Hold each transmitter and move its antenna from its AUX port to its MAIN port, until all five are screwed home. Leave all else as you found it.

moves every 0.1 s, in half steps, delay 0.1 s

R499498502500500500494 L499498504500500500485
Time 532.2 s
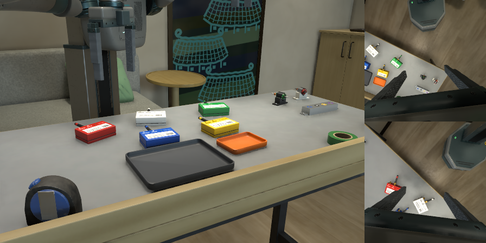C519 R452544469500600500545500589128e368489467 L546499529500600500545500589128e529445612

R497500490500502500500 L500502500497512501500
R491506473500506500495 L504510495492530504485
R486514446500512500500 L509522486485558505500
R480522420500516500494 L515532478478584507486
R477528400500520500500 L517538470470606506500e541554515
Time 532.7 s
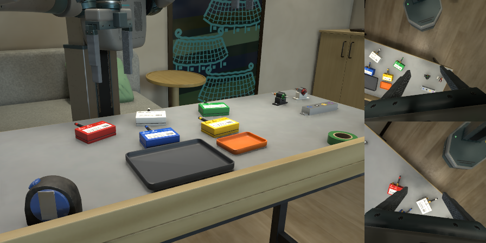C519 R451546464500600501549500587111e367490468 L547501528498600496561505579085e531447613

R473532388498522499495 L519544466464618504485e543562516
R472532385498524499500 L521544465460624498500e543566516
R472530392497522501500 L521546465455628494486e542574513
R474528403497520501500 L521544465451626488500e542578513
R479530418496516500500 L521546465448626485485e536582511
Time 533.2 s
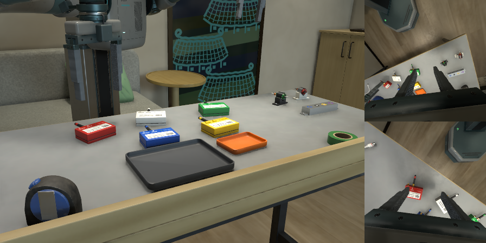C519 R446552442500600501561499579106e365491468 L551510521486596478598516507055e540459617

R485530437496512499500 L521544465446622480500e530582511
R490532458498508499500 L521544465441620474487e527584508
R492526476498506499500 L522542463439616469500e519584505
L523542466436612466500e516582502
R497506497 L523542466435608461500
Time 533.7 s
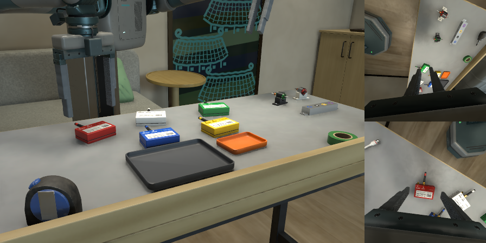C519 R444558432500600501566500575106e366492468 L555519513473588460571490430028e547474620

L521540467432604458500
L521538467431596455500
Re503500497 L519536471433588456500e494582483
L518534475437578457500
L515530478444568460500
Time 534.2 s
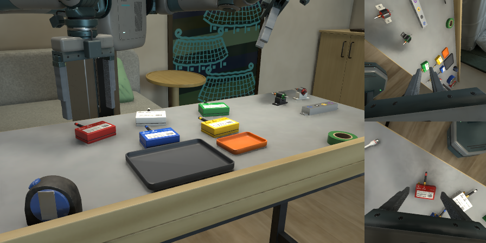C519 R443559431500600500567500574106e366492468 L560527506463575445506443418028e548490619

L513524481451556465500
L509518486460544470500
L505514491470532478500
hold
L500502500490508492500
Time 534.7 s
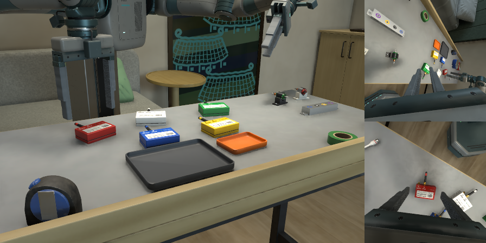C519 R443559431500600500567500574106e366492468 L562532502457566438468425443028e546499616

hold
hold
hold
L499498504500500500500
hold
hold
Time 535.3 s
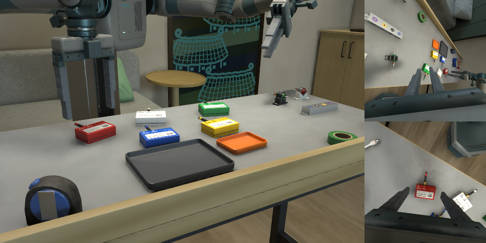C519 R443559431500600500567500574106e366492468 L563532502458565437465424445028e546500616

hold
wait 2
R500494504 L495494507
R500494506
hold
hold
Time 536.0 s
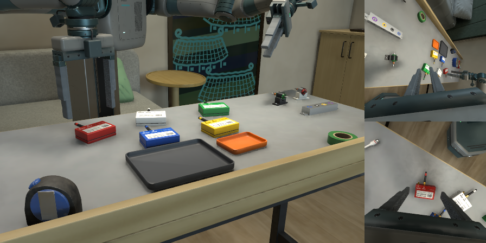C519 R444559431500600500567500574106e366492468 L562532502457565437465424445028e546500617

L498498506
hold
hold
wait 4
R499518502
R499540502
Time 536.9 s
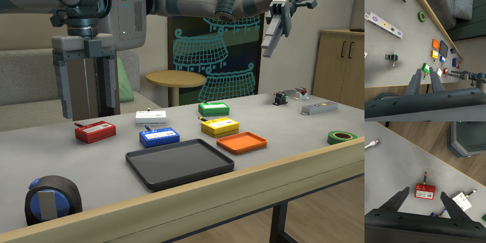C519 R443559432500600500567500574106e366492468 L562532502457565437465424445028e547500617

R499558502
R500562500
R500556500
R499544502
R499528502
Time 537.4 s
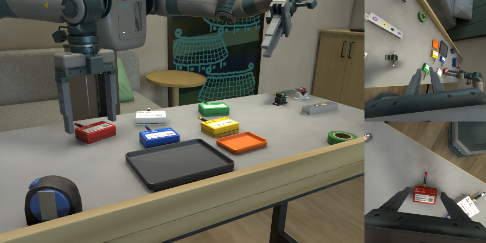C519 R444569431500600500567500574106e367493468 L562532502457565437465424445028e547500617

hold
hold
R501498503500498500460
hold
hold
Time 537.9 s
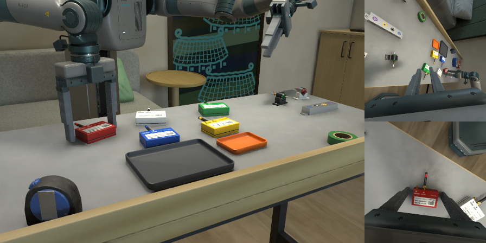C519 R444573431500600500567500574094e367494468 L562532502457565437465424445028e547500617

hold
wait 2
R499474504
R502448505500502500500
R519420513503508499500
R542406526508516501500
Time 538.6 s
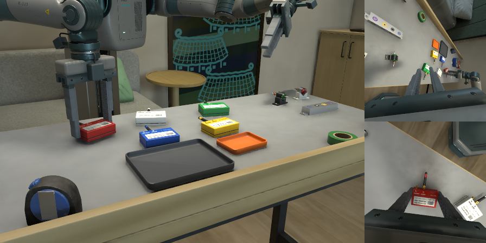C519 R444570431500600500566500575079e367493468 L562532502457565437465424445028e547500617

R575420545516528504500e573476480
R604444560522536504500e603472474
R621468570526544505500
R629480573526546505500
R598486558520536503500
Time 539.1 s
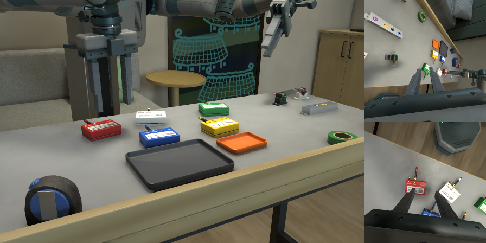C519 R458557439499599511579494561066e380489464 L562532502457565437465424445028e547500617

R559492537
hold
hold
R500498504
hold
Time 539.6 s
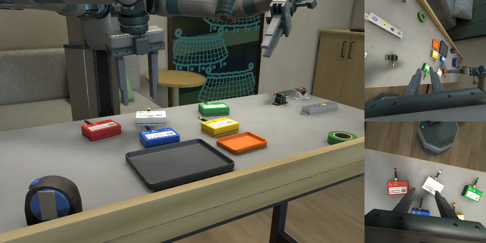C519 R471556446500598519588491547066e390488462 L562532502457565437465424445028e547500617

R499498502500500500540
R499496502
hold
hold
hold
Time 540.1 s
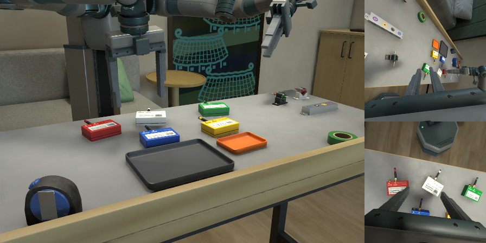C519 R471556446500598520588490547106e391488462 L562532502457565437465424445028e547500617

hold
R482500496496496500500
R466502487492492499500
R443504477488488498500
R426506470484486498500
R418508468482484498500
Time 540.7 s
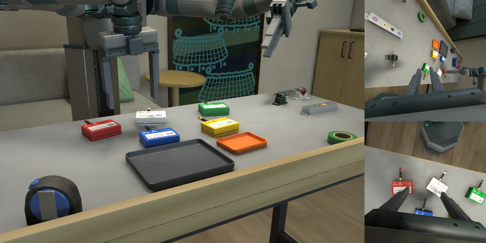C519 R466556444500599515586492551106e387488463 L562532502457565437465424445028e547500617

R418508468481482499500
R424506468484484498500
R433504473485486499500
R444504477487488500500
R455502483489490500500
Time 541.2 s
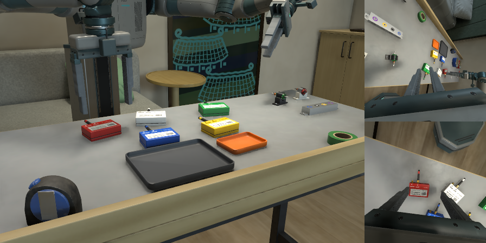C519 R451558437500600504579497561106e372491466 L562532502457565437465424445028e547500617

R472500490
R484498496
R494498500
hold
hold
R499518502
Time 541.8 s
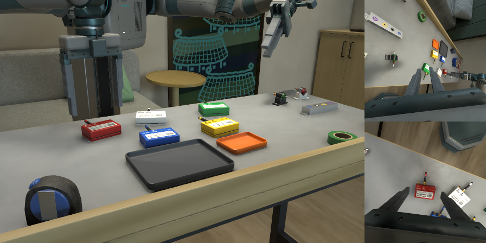C519 R446559435500600500577500564106e367492468 L562532502457565437465424445028e547500617

R499540502
R499558502
R499562502
R499556502
R499544502
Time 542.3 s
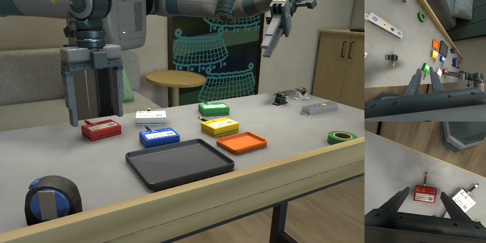C519 R446566435500600500577500564106e368493467 L562532502457565437465424445028e547500617

R499526502
hold
hold
R499500502498500499460
hold
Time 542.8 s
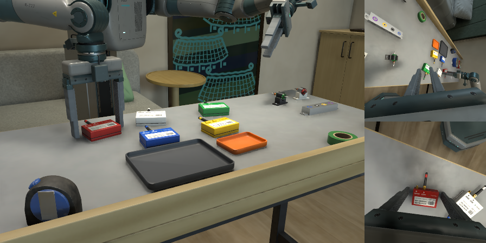C519 R446572435500600500577500564106e368494467 L562532502457565437465424445028e547500617

R499498504
hold
hold
hold
R499474502
R503450503
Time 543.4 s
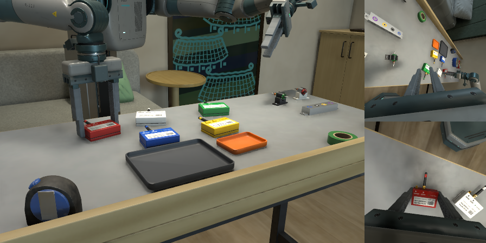C519 R446572435500600500577500564079e368494467 L562532502457565437465424445028e547500617

R519422511504506501500
R540408525508512501500
R572420542515524501500e571476481
R599442556521532501500e594472477
R619466565525538503500
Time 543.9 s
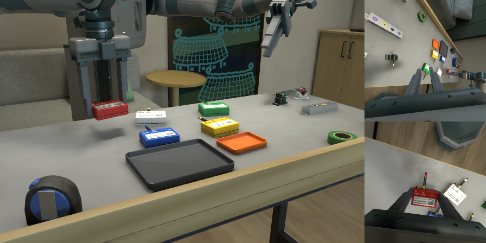C519 R453559439500600505582497557079e372492466 L562532502457565437465424445028e547500617

R627478571526542503500
R631482572527544502500
R632486575527544502500
R635486573525544501500
R635486573525544501500e613492499
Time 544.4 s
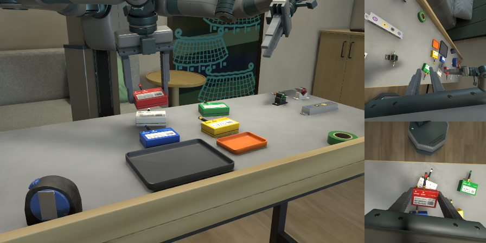C519 R479555452502597522595491530079e393488462 L562532502457565437465424445028e547500617

R637486574527544502500
R635484573528544500500
R637484572528544500500
R636484572526544499500
R636484572525544501500
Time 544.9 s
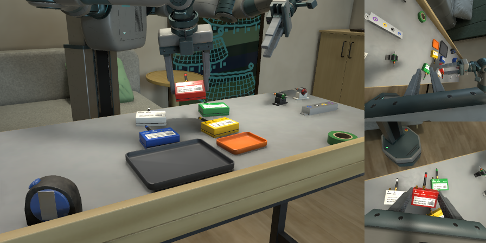C519 R506553465510592538599490499079e415487463 L562532502457565437465424445028e547500617

R636484572525544501500e601512520
R638484570527544502500e599512526
R636486570528544500500e597512527
R629486565525542501500
R619486559523540500500
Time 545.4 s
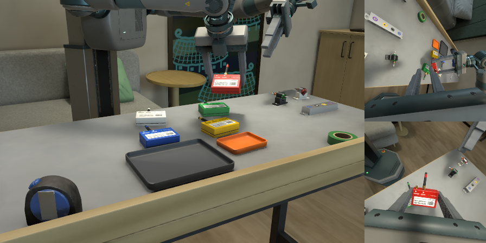C519 R533551479522584550595494468079e434489466 L562532502457565437465424445028e547500617

R605486552520534499500
R590488544517530500500
R574490536513524499500
R557492530511520500500
R537494520
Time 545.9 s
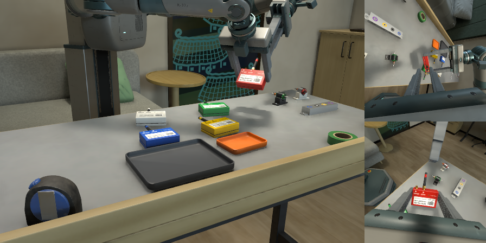C519 R552549487533577554586500448079e447491471 L562532502457565437465424445028e547500617

hold
hold
hold
hold
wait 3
L493510495
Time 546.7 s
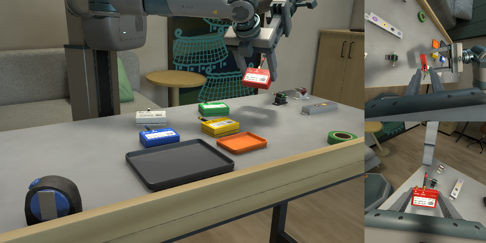C519 R556549489535576555583501445079e449492472 L562532502457565437465424445028e547500617

L488522485497500501500
L482534474
L478538468
L474534467
L476532472
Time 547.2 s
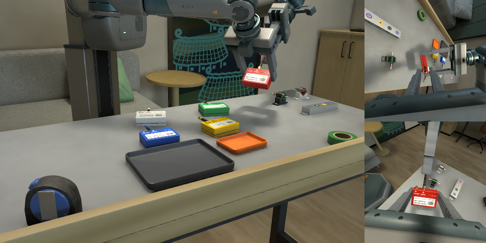C519 R556549489535576555583501445079e449492472 L560538497457564437465423446028e543502612

L479524477
L484518486
L488510491
hold
hold
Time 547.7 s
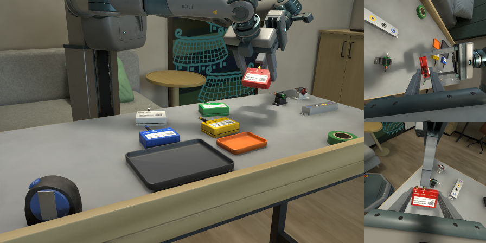C519 R556549489535576555583501445079e449492472 L557542493457564437465423446028e540504608

L496498505500500500472
hold
hold
hold
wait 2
L498498506520472527500
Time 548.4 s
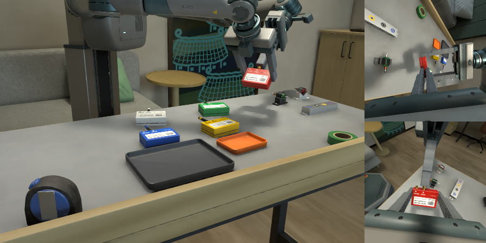C519 R556549489535576555583501445079e449492472 L557542493457564437465423446006e539503607

L498498506539442555500
L498498506554418580500
L495498507561410589500
L495498507562406591500e497490490
L496498505564406592500
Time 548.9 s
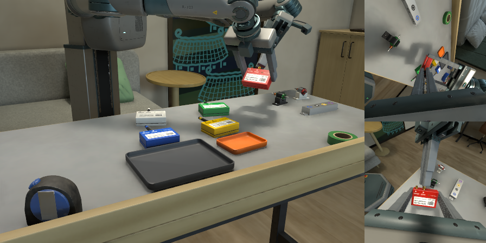C519 R556549489535576555583501445079e449492472 L557542493457564437523440423006e539504607

L496496505564406592500
L495498507563406594500
L495498507563404594500
L495498507563404594500
L497498508563404594500
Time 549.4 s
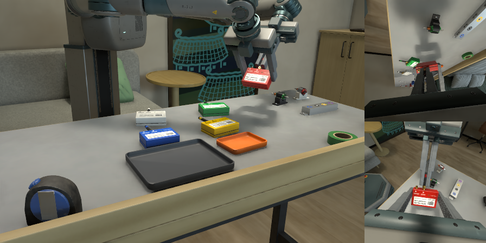C519 R556549489535576555583501444079e449492472 L557542493457564437586508449006e540502608

L498498506563406594500e488484485
L498498506563406594500
L498496506563404594500
L498496506563404594500
L498496506563404594500
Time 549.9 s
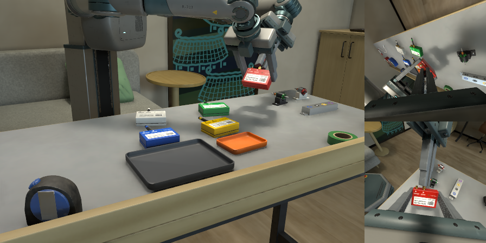C519 R556549489535576554583501444079e449492472 L557542493457564437569568523006e540501608

L498496506563404594500
L498496506563404594500
L498496506563404594500
L499496508563404594500
L499496508563404594500e492492486
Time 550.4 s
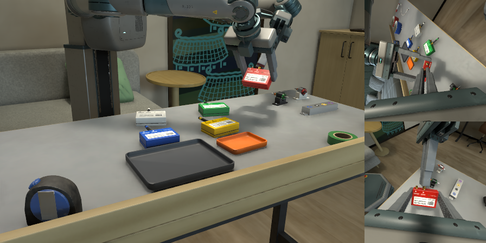C519 R556549489535576554583501444079e449492472 L557542493457565437488565575006e540501609

L499496508563404594500e494488493
R497496503 L499498508563404594500
L499498508563404594500
L500496506563404594500
L500496506563404594500
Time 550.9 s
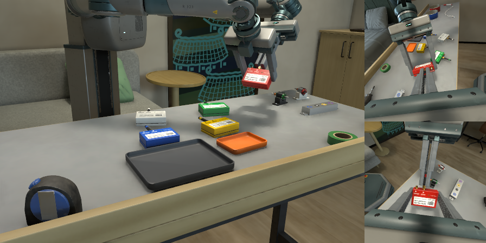C519 R556549489535576554583501445079e449492472 L557542493457564437418501557006e541499609

L498496506563404594500
L498498506560408591500
L497498508544432565500
L497498508527460538500
hold
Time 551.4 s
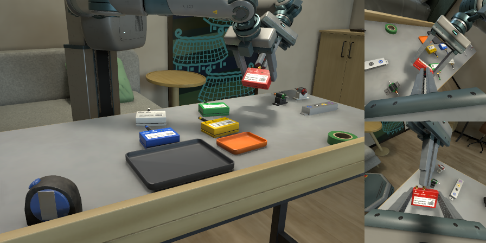C519 R556549489535576554583501445079e449492472 L557542493457564437420441494006e540498609

L498496506504494506500
hold
hold
hold
L497498508500500500515
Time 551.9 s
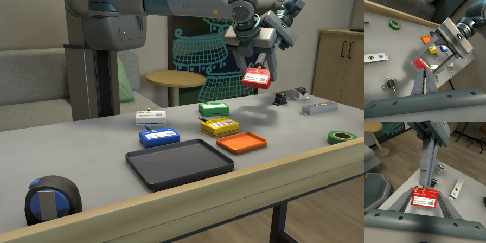C519 R556549489535576554583501445079e449492472 L557542493457564437423437489006e540498608

hold
hold
hold
L496496505496504494500
L496498505479530471500e491498495
L494498504459558442500
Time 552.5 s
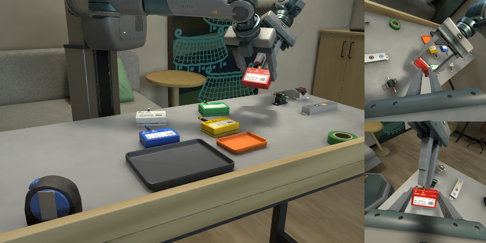C519 R556549489535576555583501445079e449492472 L557542493457565437423438489021e540498608

L494498504446580420500
L494498504439590411500
L496498505437594406500
L496498505437596406500
L496496505435596405500
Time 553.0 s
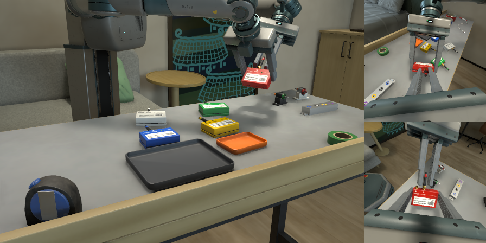C519 R556549489535576555583501445079e449492472 L557542493457564437412486545021e541499609

L496496505435596405500
L496498505435596404500e492500486
L498498506435596404500
L496496505435596404500
L495498507437596404500
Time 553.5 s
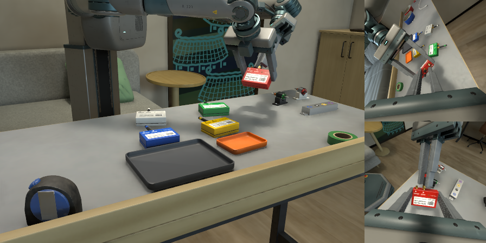C519 R556548489535576555583501445079e449492472 L557542493457564436471557577021e541500609

L496498505437596404500
L498496506437596406500
L496496505437598406500
L496498505435596405500
L496498505435596404500
